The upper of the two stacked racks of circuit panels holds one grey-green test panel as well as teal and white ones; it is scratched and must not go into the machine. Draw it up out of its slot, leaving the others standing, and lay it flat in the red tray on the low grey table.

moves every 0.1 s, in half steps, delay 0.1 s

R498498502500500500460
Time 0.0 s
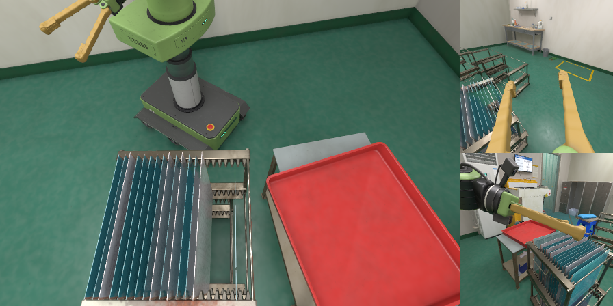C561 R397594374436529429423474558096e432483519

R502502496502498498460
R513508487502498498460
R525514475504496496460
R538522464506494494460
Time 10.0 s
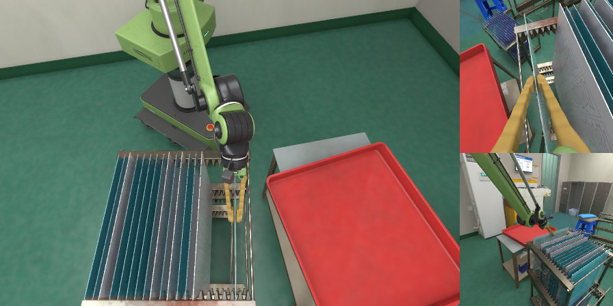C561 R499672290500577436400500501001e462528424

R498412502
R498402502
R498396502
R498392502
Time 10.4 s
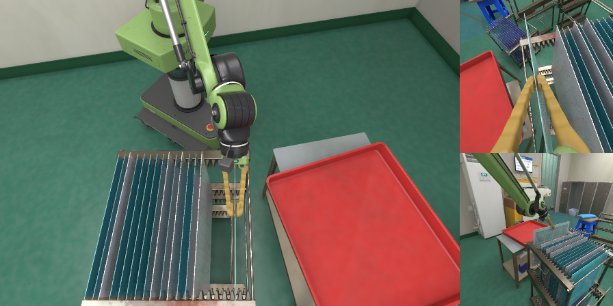C561 R499654290500577436400500501001e458520434

R498390502
R498390502
R498392500
R498392500
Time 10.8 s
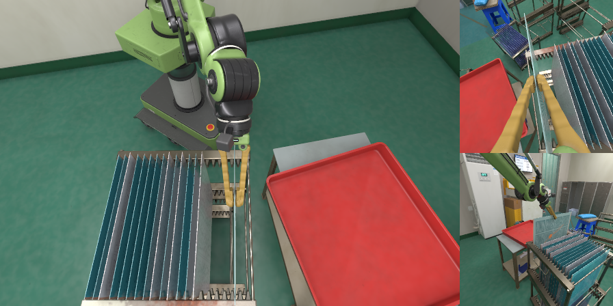C561 R499631290500577436400500501001e454512446

R498392502
R498392502
R498392502
R498392500
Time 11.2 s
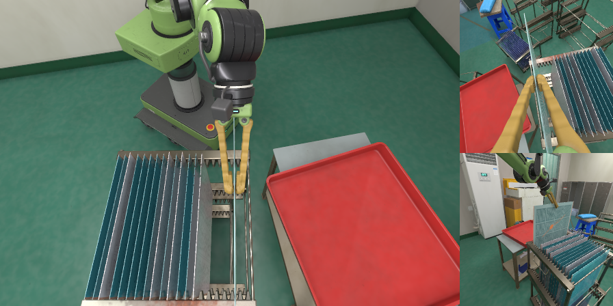C561 R499608290500577436400500501001e450506456

R498394500
R498402502
R498416502
R498432502
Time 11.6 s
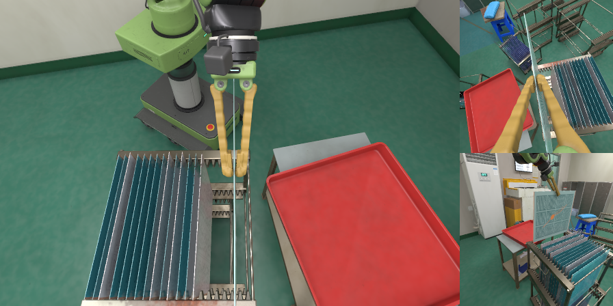C561 R499587290500577436400500501001e447504463

R498450500
R498464502
R496480502
hold
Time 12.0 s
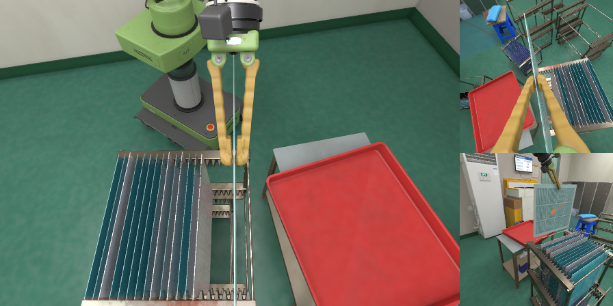C561 R499578290500577436400500501001e446503465

hold
hold
R512494505500502500500
R528496505500506498500
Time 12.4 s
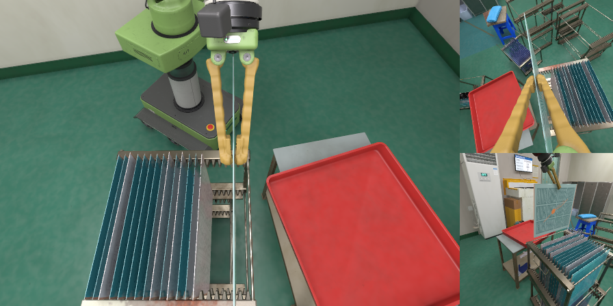C561 R499578290500576436400500501001e446503465

R546498506498514496500
R556500505498520492500
R566504505498526490500
R568506505497532486500
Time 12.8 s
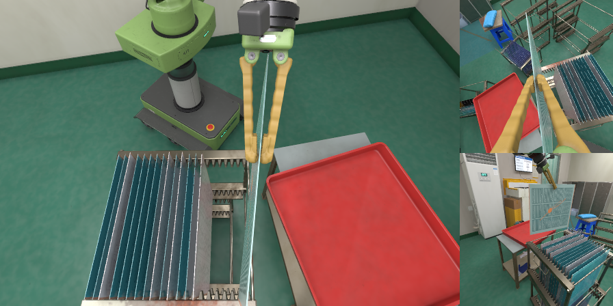C561 R510579291495576436401504513001e450504463

R568508507495534486500
R568510507497536488500
R572514505497536488500
R578518506497536488500
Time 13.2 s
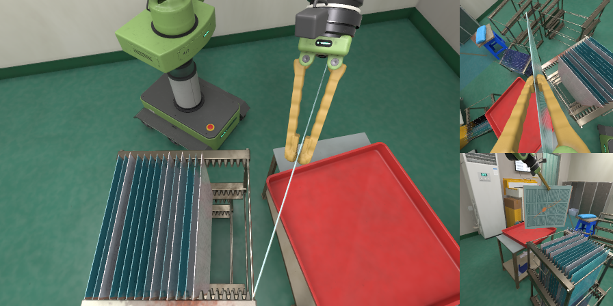C561 R525582292485576436408514537001e458507458

R582522506495536488500
R590530504493536488500
R592536506489534487500
R594540506489534485500
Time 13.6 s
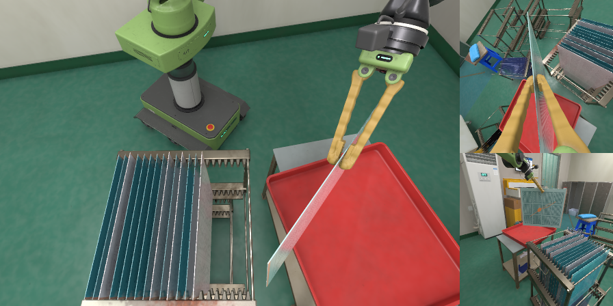C561 R543589293474574438423523560001e471515449

R592544506489534485500
R592548504489532485500
R592552504485530487500
R590556504483530487500
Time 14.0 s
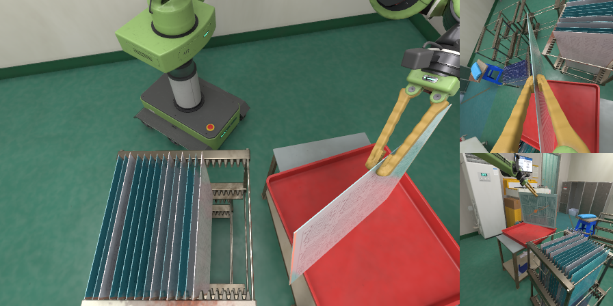C561 R564600294465572440443535575001e487527440

R588562506483528487500
R586564508483526487500
R580568508480524489500
R576574508480522489500
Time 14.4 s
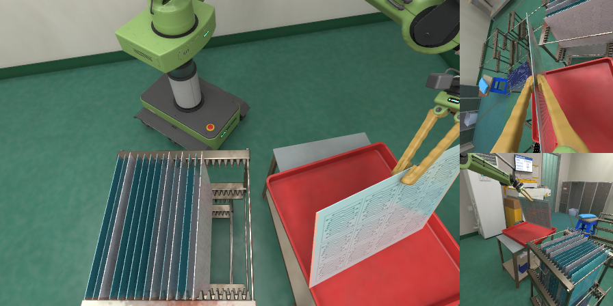C561 R582614295457567440463548580001e504544434

R572578509478516489500
R564580511478512491500
R547582518478508491500
R529580525478502491500
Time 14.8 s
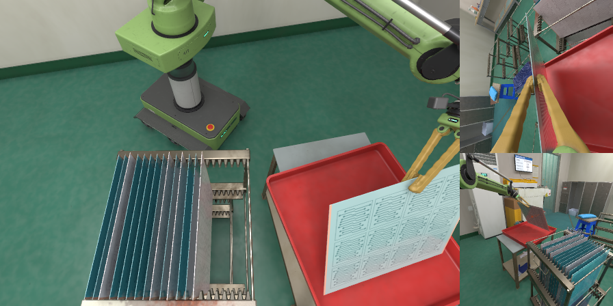C561 R597632297453560436475561575001e517563431

R508564538482500493500
R494548550486500493500
R484536551488500493500
R484534553488500495500
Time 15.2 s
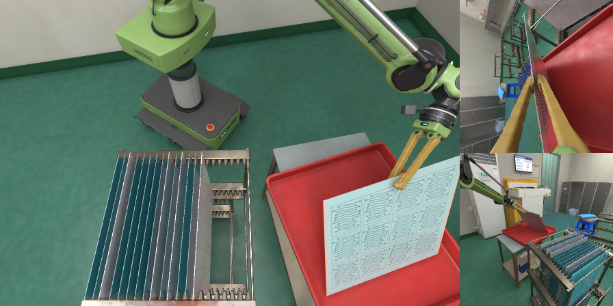C561 R598647305456554429478571567002e520563434

R483544555488502495500
R481552557488502495500
R483564555484502493500
R486574547482502493500
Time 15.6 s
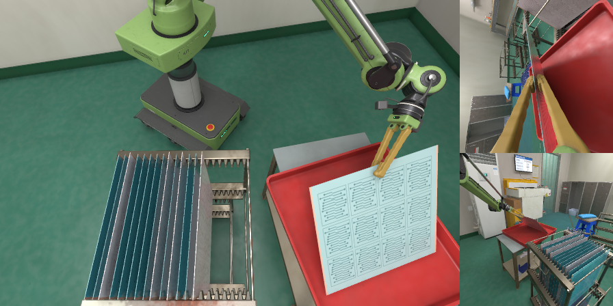C561 R594657317457548424480577560001e520557439

R493584524480502493500
R498588502480502491500
R503590488480502493500
R503580486484502497510
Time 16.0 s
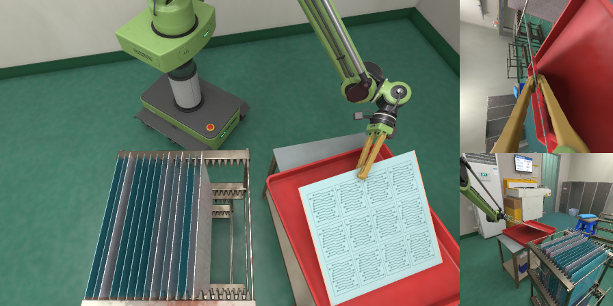C561 R593676321459539417486587548001e526566439

R502568490488502499508
R500556496492500498536
R500544502496500498500
R498538502498500498540
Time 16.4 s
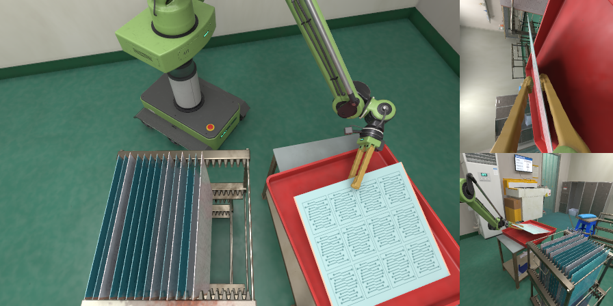C561 R594691319459532414488591540014e531581436

R498534504498500500540
R498534502500500500540
R500532502500500500535
R500528500
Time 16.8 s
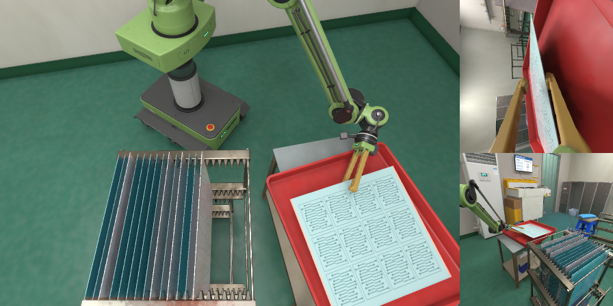C561 R594699319459531414488591539045e533588435

R500524502
R498520502
R498512502
hold
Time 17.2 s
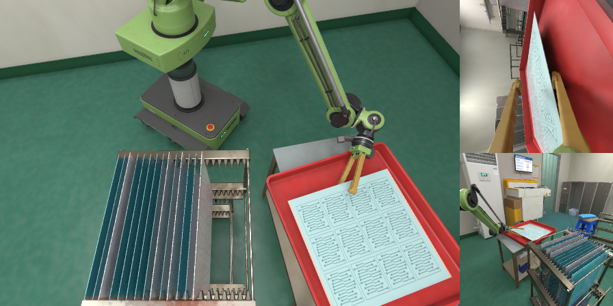C561 R594705320459530414488592538067e534593434

hold
R500496500506498500500
R500498498510496500500
R500498498516496501500
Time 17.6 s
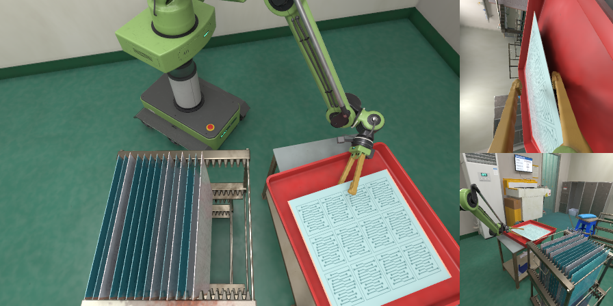C561 R594705319460533414487590541067e534593434

R500502498522494503500
R500502500528492503500
R500502502534490502500
R500504506536490502500
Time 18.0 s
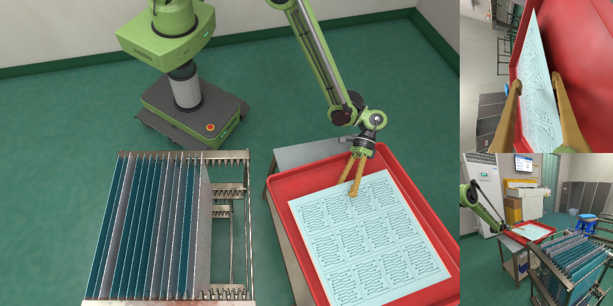C561 R594706319463546419482582554067e532588433

R500506508536492502500
R500508508536492502500
R498504510534492500500
R495504514530492499500
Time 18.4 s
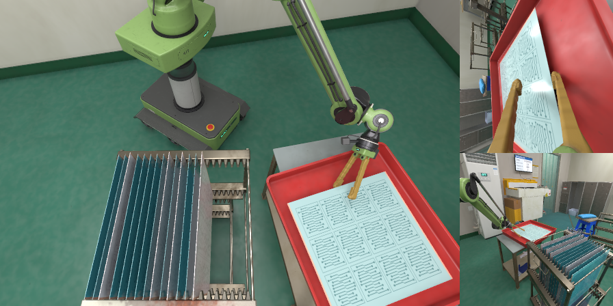C561 R594708320467565431477565573067e528581432

R495504516526494499500
R495504516522496499500
R495502518518496499500
R493490524512494499500
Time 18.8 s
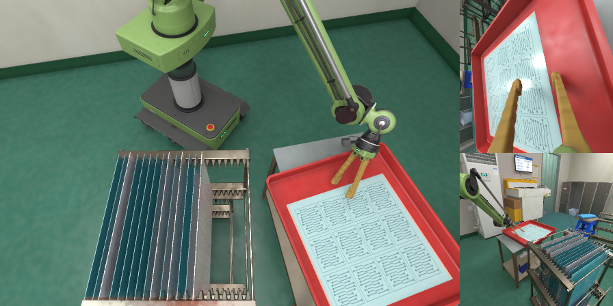C561 R593710324469576443474551582067e525576430

R491472528508490498529
R491446530504482498500
R493424530502476500500
R493408530500470500500
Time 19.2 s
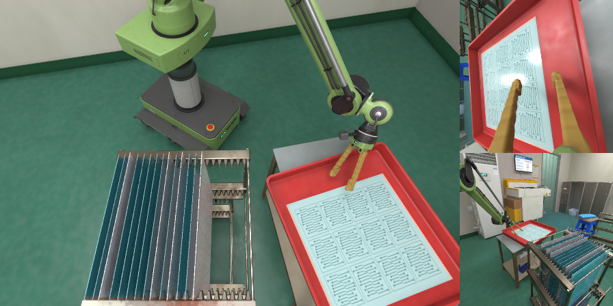C561 R591702329476579444466547581071e521566433

R493406528500468500500
R493414524500472500500
R495430518500476500500
R497448512498482500500
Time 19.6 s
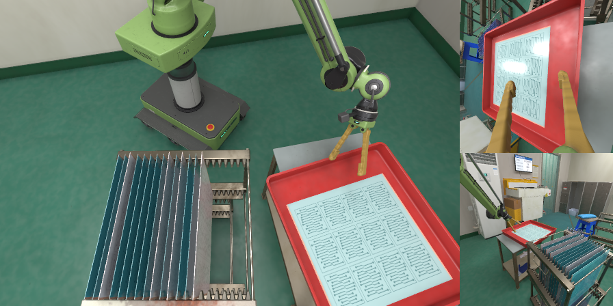C561 R590684335488579440449547572096e512547441

R498464508498488500500
R500482504
hold
hold
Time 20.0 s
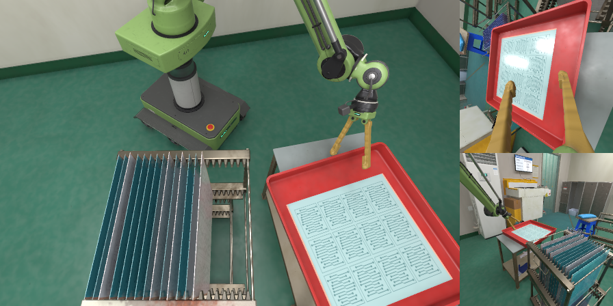C561 R590677336493579439444547568096e507540444

hold
hold
hold
hold
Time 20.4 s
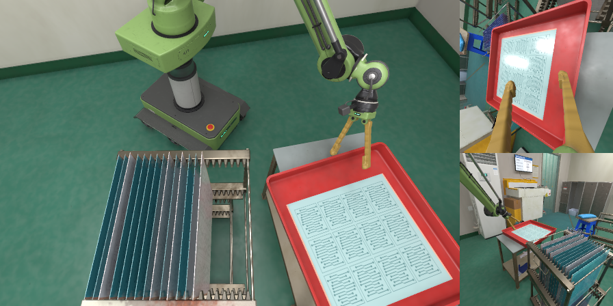C561 R590678336492579439444547568096e508540444

hold
hold
hold
hold
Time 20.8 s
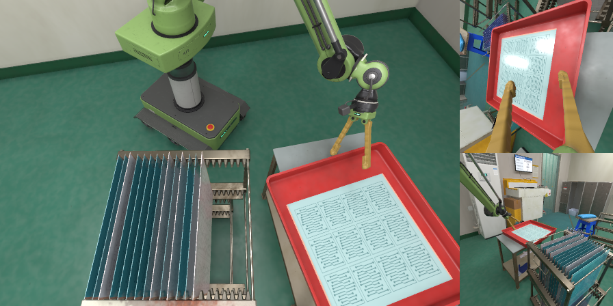C561 R590678336492579439444547568096e508540444

done
